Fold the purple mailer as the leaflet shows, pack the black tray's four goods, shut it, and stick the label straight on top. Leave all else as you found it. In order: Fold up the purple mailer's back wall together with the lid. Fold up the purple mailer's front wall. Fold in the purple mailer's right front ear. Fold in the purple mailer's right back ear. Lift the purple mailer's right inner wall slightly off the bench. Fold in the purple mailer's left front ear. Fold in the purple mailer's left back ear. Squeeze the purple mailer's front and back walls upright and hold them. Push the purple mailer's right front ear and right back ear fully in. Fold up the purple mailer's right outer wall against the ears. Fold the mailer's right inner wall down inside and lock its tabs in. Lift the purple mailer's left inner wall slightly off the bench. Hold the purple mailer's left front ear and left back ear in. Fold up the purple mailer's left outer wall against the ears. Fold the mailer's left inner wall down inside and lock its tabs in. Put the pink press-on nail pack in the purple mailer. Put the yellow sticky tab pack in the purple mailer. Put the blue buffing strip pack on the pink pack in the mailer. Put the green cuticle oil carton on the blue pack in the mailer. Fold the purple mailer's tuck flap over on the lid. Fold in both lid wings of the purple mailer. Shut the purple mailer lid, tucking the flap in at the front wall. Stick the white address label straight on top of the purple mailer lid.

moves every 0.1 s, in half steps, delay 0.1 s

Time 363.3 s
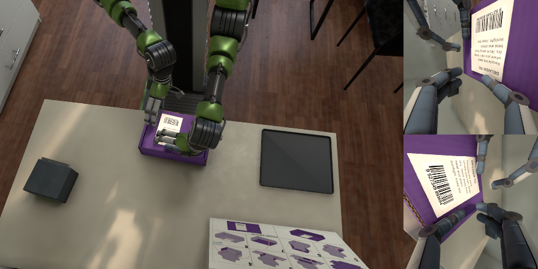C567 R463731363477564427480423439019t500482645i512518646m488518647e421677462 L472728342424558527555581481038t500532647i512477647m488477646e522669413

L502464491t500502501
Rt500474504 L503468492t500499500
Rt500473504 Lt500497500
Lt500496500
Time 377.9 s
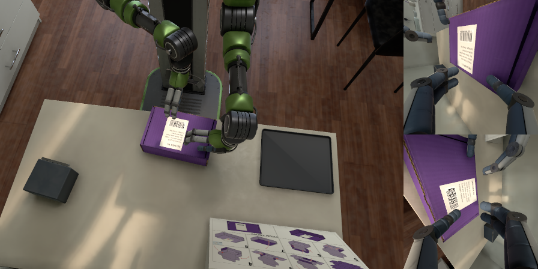C567 R478718368481570431482428433048t500467646i512531647m488532647e426676457 L498725341425565515563576486067t500550646i512466647m488466647e530672421

R420446560 L549414524498484509500t500512497
R410454568 L576418539496474515500t500483503
R408462571 L596428549497466520500t500473504
R410470568 L609444554496458522500t500474503
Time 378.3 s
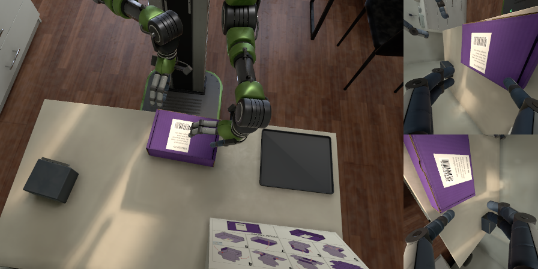C567 R464709378481570431482428433059t500461646i512538647m488538647e416676468 L509711345420560505560580493076t500555645i512463647m488462647e532674429

R416476562 L614458555497456525500
R429482552 L606472549496458522500
R441488543 L592480544497462520500t500497499
R457492531 L572488534498472516500
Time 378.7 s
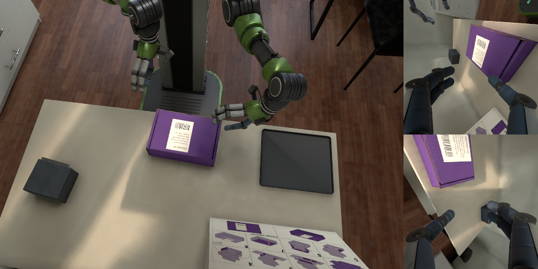C567 R453706386481570431482428433059t500461646i512538647m488538647e408674479 L524705352415551487551586503061t500540646i512463647m488462647e534676440

R470496520 L551492525499480512500
L530496517
R492498507
hold
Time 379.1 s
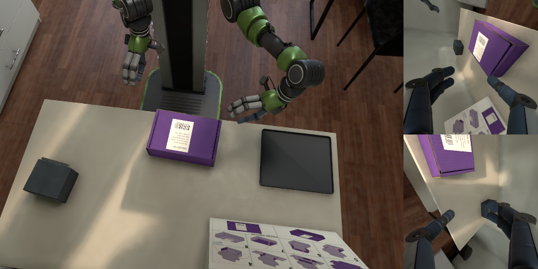C567 R449705389481569431482428433059t500461646i512538647m488538647e406673482 L532704355414545477545589507060t500539645i512463647m488462647e533676443

L500498503500498500500
hold
hold
hold
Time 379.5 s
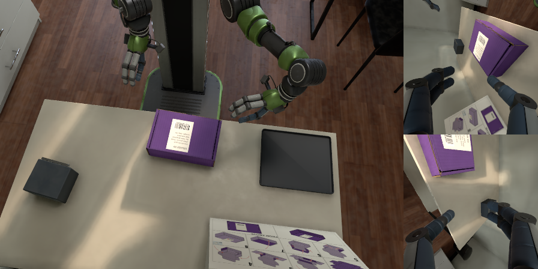C567 R449705389480569431483428433059t500461646i512538647m488538647e406673482 L532704355414545476545589508060t500539645i512463647m488462647e533676443

hold
R499500504
R498500506
hold
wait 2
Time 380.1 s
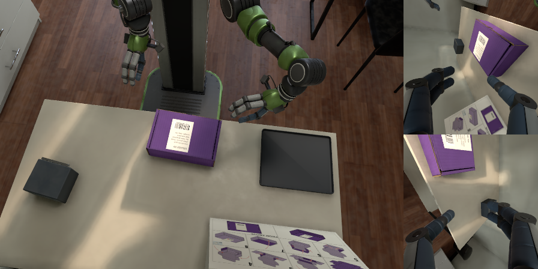C567 R448705389480569431483428433059t500461646i512538647m488538647e405673483 L532704355414545476545589508060t500539645i512463647m488462647e533676443

hold
hold
hold
hold
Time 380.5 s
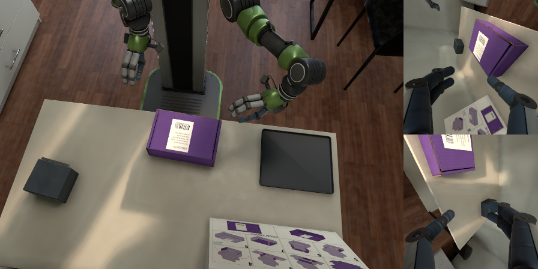C567 R448705389480569431483428433059t500461646i512538647m488538647e405673483 L532704355414545476545589508060t500539645i512463647m488462647e533676443

hold
hold
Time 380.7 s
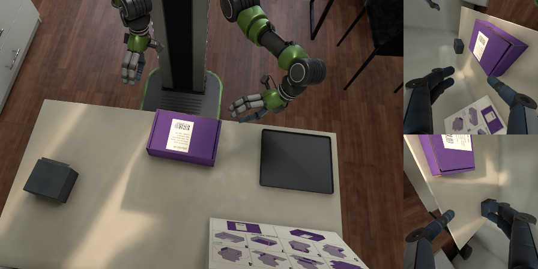C567 R448705389480569431483428433059t500461646i512538647m488538647e405673483 L532704355414545476545589508060t500539645i512463647m488462647e533676443

hold
R499498502
done
